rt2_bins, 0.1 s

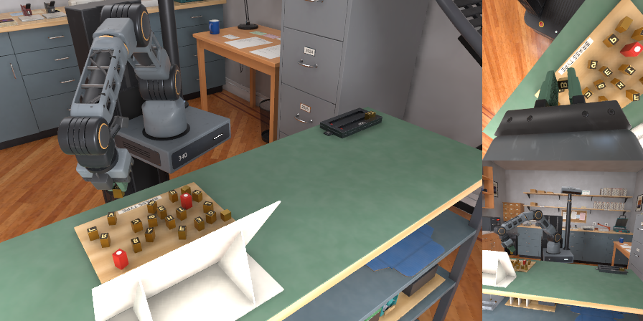R 313 -369 961, -29 41 -87, 82 57 0, 19. Base. Camera 975 -764 1442, -53 67 -51, 79 61 -2

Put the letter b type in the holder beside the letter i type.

0 135 150 128 129 128 122 255 128 128 128
